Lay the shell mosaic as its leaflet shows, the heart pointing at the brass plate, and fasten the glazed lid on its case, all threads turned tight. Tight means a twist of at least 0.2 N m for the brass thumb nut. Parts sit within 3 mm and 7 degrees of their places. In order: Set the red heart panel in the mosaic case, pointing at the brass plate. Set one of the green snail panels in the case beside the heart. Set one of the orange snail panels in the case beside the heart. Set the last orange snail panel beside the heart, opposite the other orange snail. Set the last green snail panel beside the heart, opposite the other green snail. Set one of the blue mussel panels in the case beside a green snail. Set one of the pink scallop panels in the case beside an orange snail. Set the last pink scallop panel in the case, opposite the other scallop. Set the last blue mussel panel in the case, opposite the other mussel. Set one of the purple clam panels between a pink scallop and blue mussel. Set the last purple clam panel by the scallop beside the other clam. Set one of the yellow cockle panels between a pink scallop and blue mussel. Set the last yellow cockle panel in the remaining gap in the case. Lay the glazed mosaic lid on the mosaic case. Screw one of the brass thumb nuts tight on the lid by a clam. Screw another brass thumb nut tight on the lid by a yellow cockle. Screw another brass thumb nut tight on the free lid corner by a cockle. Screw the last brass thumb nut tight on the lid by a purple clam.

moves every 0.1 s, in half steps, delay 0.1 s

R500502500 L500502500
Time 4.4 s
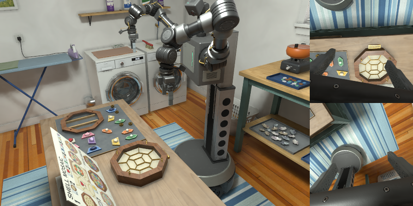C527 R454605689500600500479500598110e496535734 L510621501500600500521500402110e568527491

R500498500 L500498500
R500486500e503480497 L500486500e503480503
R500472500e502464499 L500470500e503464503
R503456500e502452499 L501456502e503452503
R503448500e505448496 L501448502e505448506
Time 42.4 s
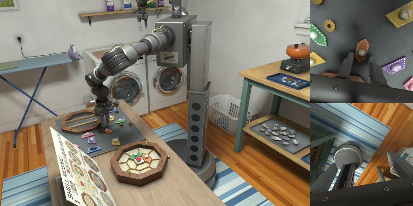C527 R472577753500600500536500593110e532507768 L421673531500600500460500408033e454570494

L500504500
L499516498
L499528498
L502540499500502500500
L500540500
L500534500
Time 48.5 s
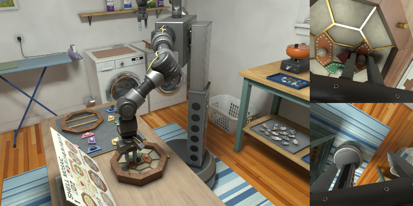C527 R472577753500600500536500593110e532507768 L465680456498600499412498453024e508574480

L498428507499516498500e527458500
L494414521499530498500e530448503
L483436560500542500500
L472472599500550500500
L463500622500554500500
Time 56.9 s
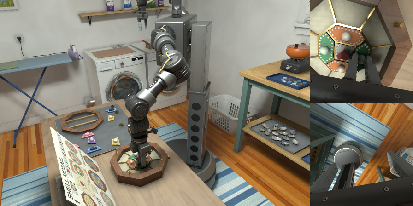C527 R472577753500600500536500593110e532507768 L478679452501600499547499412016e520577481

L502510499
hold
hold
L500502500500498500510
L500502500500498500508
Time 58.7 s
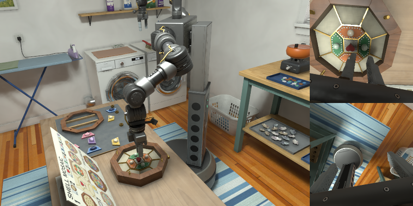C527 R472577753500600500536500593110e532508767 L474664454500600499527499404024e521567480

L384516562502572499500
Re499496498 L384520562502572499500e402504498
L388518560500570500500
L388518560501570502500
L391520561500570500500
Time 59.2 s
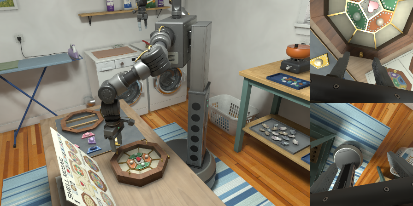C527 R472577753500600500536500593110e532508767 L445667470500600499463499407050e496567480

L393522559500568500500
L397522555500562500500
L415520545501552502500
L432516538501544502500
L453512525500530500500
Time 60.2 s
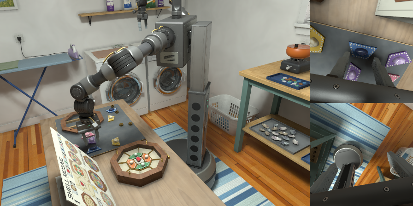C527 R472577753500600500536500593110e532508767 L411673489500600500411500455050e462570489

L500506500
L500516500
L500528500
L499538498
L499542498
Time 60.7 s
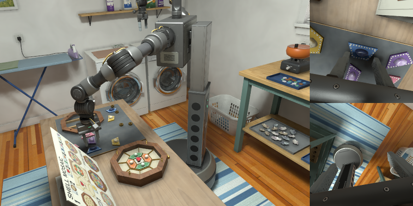C527 R472577753500600500536500593110e532508768 L411676489500600500411500454050e460571490

L500536500
L500524500
L500514500
hold
hold
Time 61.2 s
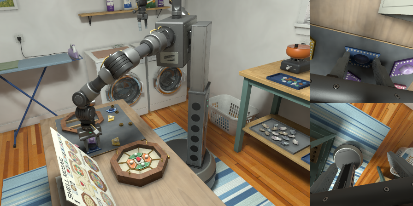C527 R472577753500600500536500593110e532508767 L411683489500600500411500454050e457573492

L500502500500500500460
L500502500500500500460
L500502500500500500460
L500502500498500501460
hold
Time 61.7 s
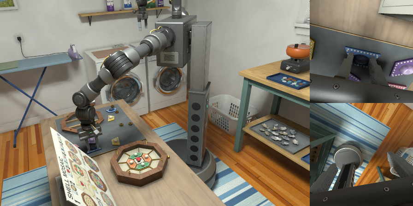C527 R472577753500600500536500593110e532508767 L411683489500600500411500454034e457574492

hold
hold
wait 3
L500484500
L502462499
L507434496
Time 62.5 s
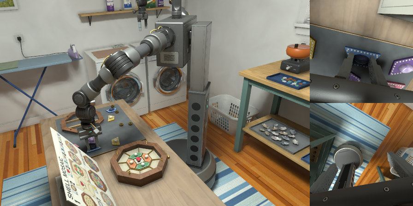C527 R472577753500600500536500593110e532508767 L411682489500600500411500454033e458573492

L522422492
L555434478502500499500
Re500494497 L589462462e600488463
L607482446
L606490439
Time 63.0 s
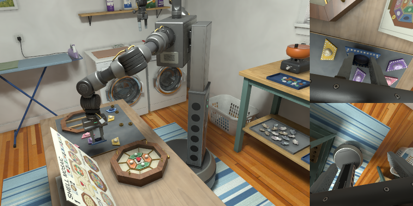C527 R472577753500600500536500593110e532508767 L421666484500600500411500454033e474568484

L604492431500498500500
L600492432e597492487
L601492430
L600492432
L603498429
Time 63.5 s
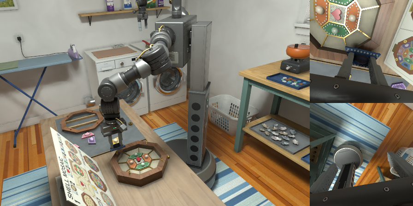C527 R472577753500600500536500593110e532507768 L450663465499600500411500454033e500566479

L602506432e569490503
L595516438499498498500
L588520442
L574520451
L561516460
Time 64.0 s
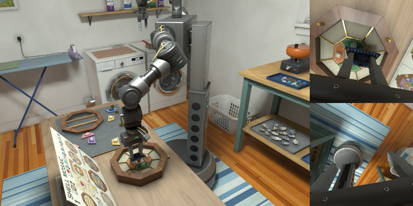C527 R472577753500600500536500593110e532507768 L474666449500600500412500453033e515564480

L543512473
L527508482
L513504491
hold
hold
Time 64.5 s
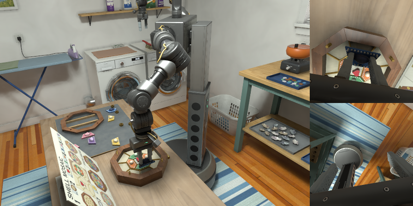C527 R472577753500600500536500593110e532507768 L482667443500600500412500453033e518564480

hold
L502520499
L502538499501500502500
L502550496
L502548496
L502538496
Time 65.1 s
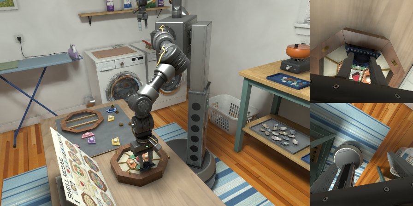C527 R472577753500600500536500593110e532507768 L483672443500600500412500453033e517568480

L503526497
L502518499
L502516499
hold
hold
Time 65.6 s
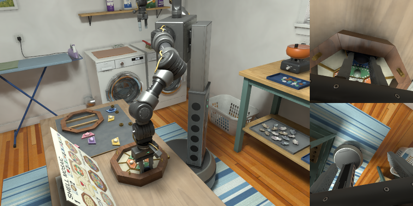C527 R472577753500600500536500593110e532507768 L483680442500600500412500453033e514573480

L499504498500500500500
hold
hold
L502502499500500500510
L502502499500500500508
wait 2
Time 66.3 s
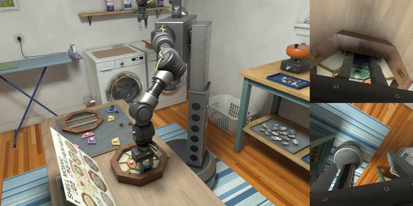C527 R472577753500600500536500593110e532507768 L483680442500600501412500453039e514573480

hold
hold
L500482500e513488499
L498458501500500500505
L495430504
L485414513
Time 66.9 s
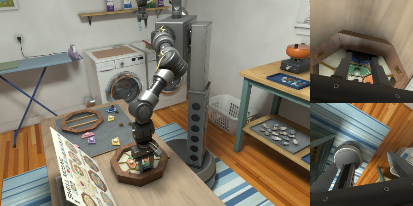C527 R472577753500600500536500593110e532507768 L483676442500600500412500453041e516571480

L451436538
L418472561
L396500572
L393510575e447510494
L393514575500502500500e438518493
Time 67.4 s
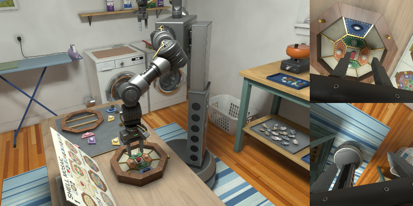C527 R472577753500600500536500593110e532507768 L471663451500600500412500453046e514563480

L396512575e429518498
L395512578e418512500
L394512576e412512505
L393514575
L392512571
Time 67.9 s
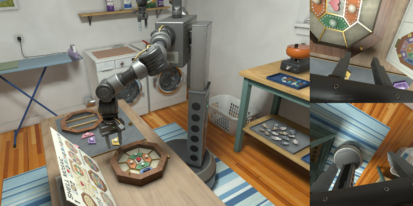C527 R472577753500600500536500593110e532507768 L441666473500600500412500453046e494567480

L389514565500502500500
L384514556
L378514543
L377516530
L380518520
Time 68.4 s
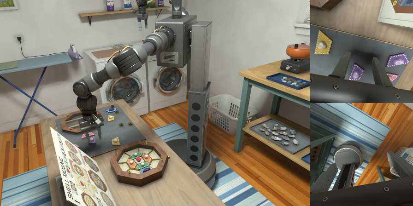C527 R472577753500600500536500593110e532507767 L412669489500600500411500454046e465569488

L387518516e392510573
L403514513e407512573
L419510510498502501500
L447510506
L463506503
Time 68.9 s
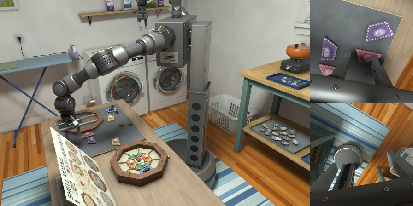C527 R472577753500600500536500593110e532507768 L387673493500600501411500454046e438574507

L483504499
hold
hold
L500502500
L498504501
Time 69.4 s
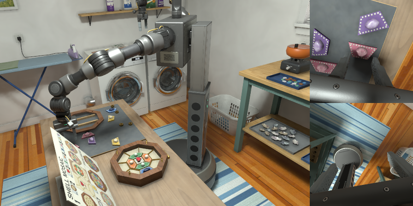C527 R472577753500600500536500593110e532507768 L381673494500600500411500455046e433576512

L498516501
L499528498
L499538498
L500542500
L500536500
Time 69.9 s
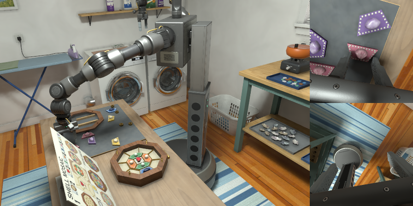C527 R472577753500600500536500593110e532507768 L380678494500600500411500455046e432580514

L500524500
L500512500
L500506500
hold
L499502498500500500460
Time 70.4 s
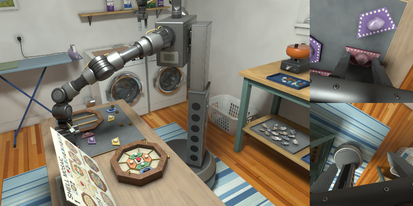C527 R472577753500600500536500593110e532507768 L380683494500600500411500455046e431584517

L499502498500500500460
L500504500500500500460
L500504500500500500465
hold
hold
L500502500
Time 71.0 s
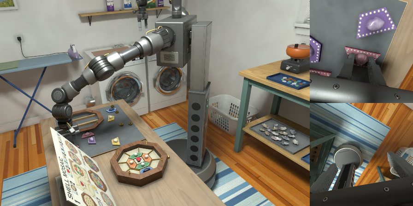C527 R472577753500600500536500593110e532507768 L380683494500600500411500455029e431584517

hold
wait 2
L500484500
L502460499500502500500
L513432497500516500500
L531418496500532500500
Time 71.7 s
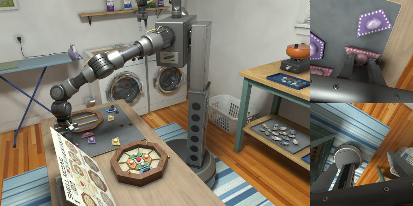C527 R472577753500600500536500593110e532507768 L380679494500600500411500455029e432581514

L572436491500548500500
L609466488502556499500
L627488485502558499500
L627494482502558499500
L626494475502560499500
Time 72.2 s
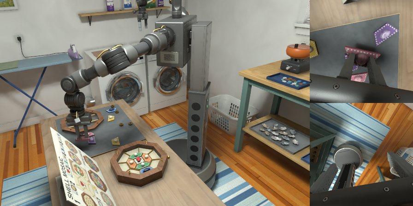C527 R472577753500600500536500593110e532507768 L403666491499600500400499499029e454569494

L623494464502560499500e629512451
L618492447500560500500e626516459
L609494434500560500500e620512473
L599496419499558498500e593492482
L590500411499558498500e572476488
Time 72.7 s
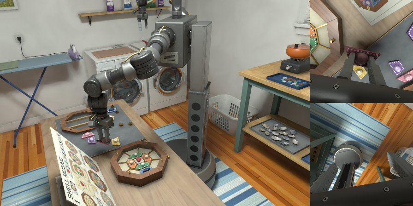C527 R472577753500600500536500593110e532508767 L433663478499600500414499551029e486571481

L581508408499558498500
L575516413500554500500
L563520426500546500500
L552518438500536500500
L537514457500524500500
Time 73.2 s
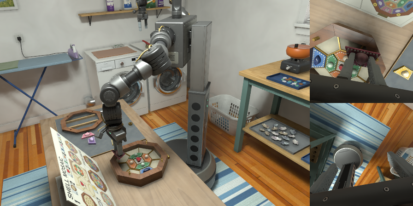C527 R472577753500600500536500593110e532508768 L451665458500600501443500582029e499566479

L524510473498514501500
L511506488
hold
L500502500
hold
hold
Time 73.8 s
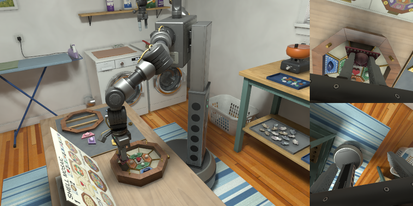C527 R472577753500600500536500593110e532508767 L456667451500600500453500588029e500565479

hold
L499520498502500499500
L499538498e483520499
L496550495
L495548497500500500500
L496538498
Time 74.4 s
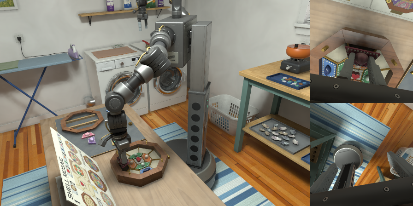C527 R472577753500600500536500593110e532507768 L456673451500600501453499588029e497569479

L497526500
L499518498
L499516498
hold
hold
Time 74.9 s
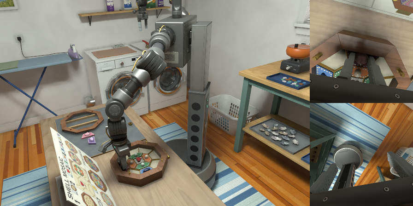C527 R472577753500600500536500593110e532507768 L456680451500600501453499588029e493571480

hold
hold
L499504498500500500510
L499504498500500500508
hold
L500504500
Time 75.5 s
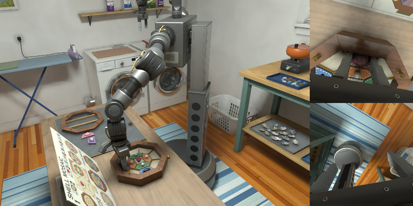C527 R472577753500600500536500593110e532507768 L455680451501600501453499588039e492572480

hold
hold
hold
hold
L500482500
L500458500500496500509
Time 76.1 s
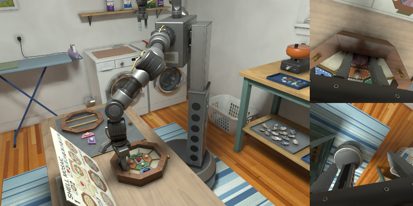C527 R472577753500600500536500593110e532507768 L455680451501600501453499588037e493572480

L497428508500482500500
L486414520500468500500e539470496
L458438552500454500500e520492499
L433478585502444499500
L415504601502442499500
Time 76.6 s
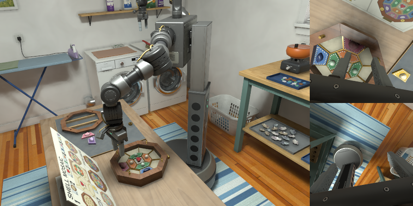C527 R472577753500600500536500593110e532507768 L450664458500600501432499573046e500566479

L412514603502442499500
L411516602500440500500
L412514600500440500500
L410512600500440500500
L410514600500440500500
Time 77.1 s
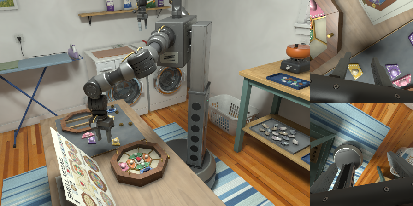C527 R472577753500600500536500593110e532507768 L430666481500600501406500534046e484570481

L408516599500440500500
L410518597500442500500
L416520592500444500500
L422522590500446500500e404494554
L432520578500452500500
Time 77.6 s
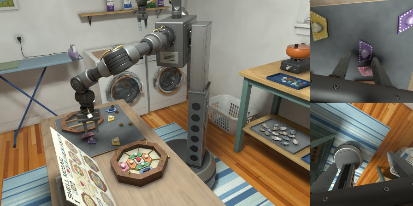C527 R472577753500600500536500593110e532507768 L405670509500600500402500478046e457569492

L443514563500462500500
L463512543500476500500
L476510527501486502500
L488506513
hold
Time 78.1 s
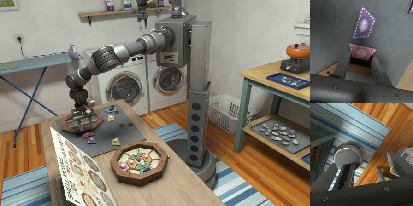C527 R472577753500600500536500593110e532508767 L394674522500600500411500454046e442570503

L499500498500500500500
L499502498
L500502500
L500504500
L500514500
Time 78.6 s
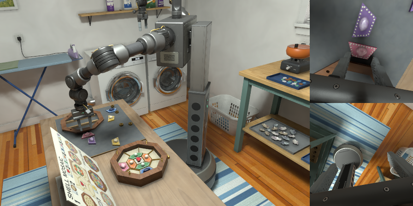C527 R472577753500600500536500593110e532508767 L394673522500600500411500454046e441570504

L500528500
L500540500
L499542498
L499534498
L500524500
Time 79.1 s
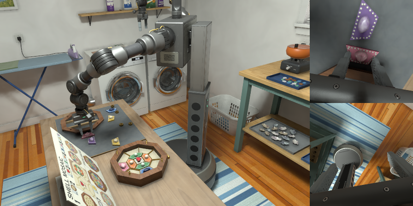C527 R472577753500600500536500593110e532508767 L394681522500600500411500454046e439573506

L500512500
L500506500
hold
L500502500500500500460
L500502500500500500460
L500502500500500500460
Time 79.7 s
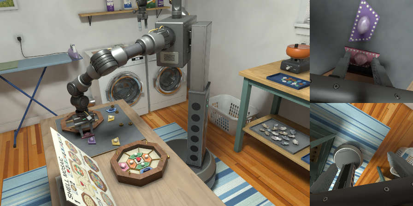C527 R472577753500600500536500593110e532508767 L394683522500600500411500454046e438574507

hold
L500502500500500500469
hold
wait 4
L500482500
L503458500500498500500
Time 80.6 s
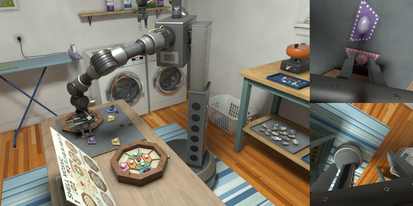C527 R472577753500600500536500593110e532508767 L394683522500600500411500454029e438574507

L513428494500484500500
L532416482500468500500
L568436462500456500500
L600470447500450500500
L618490437502446499500
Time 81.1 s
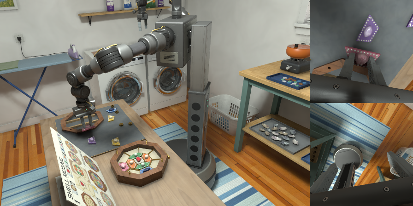C527 R472577753500600500536500593110e532508767 L398668520499600500419499442029e449568497

L622496436502446499500
L620496437500448497500e632510451
L617494440499448498500e633514461
L616494441500448500500e631504471
L618496437500448500500e629490480
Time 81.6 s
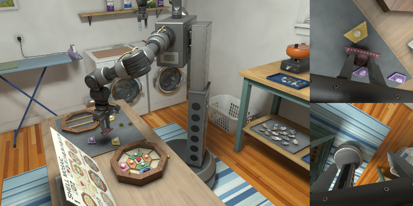C527 R472577753500600500536500593110e532508767 L430664502500600500458500409029e482570482

L619496436502448499500e626474489
L619494436502448499500e626472499
L618498437500448500500e623482504
L615504440500448500500e618492514
L613512441499448498500e608498520
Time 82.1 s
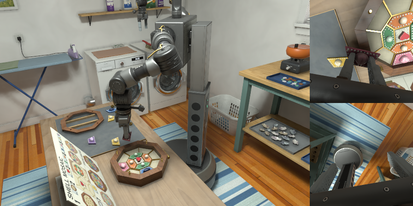C527 R472577753500600500536500593110e532507768 L461663485500600500504500400029e514566480

L607520443499452498500
L591522449500458500500
L574518460500466500500
L550512472500478500500
L535510483499488498500
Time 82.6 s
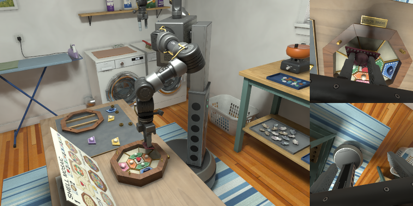C527 R472577753500600500536500593110e532508767 L486666472500600500542501409029e536567485

L516506491
hold
hold
hold
L501520502
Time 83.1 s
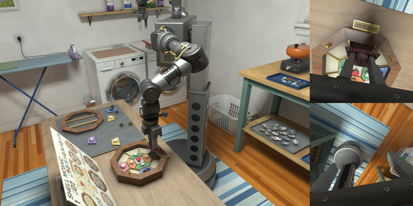C527 R472577753500600500536500593110e532508767 L490667469500600500547500412029e539567486

L503538503
L504548502499498498500
L504548502e498528501
L504538502e503524503
L504526502
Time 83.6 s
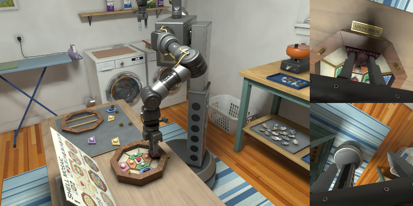C527 R472577753500600500536500593110e532508767 L491677470501600499548499412029e538573485

L503518500
L501516502
hold
hold
hold
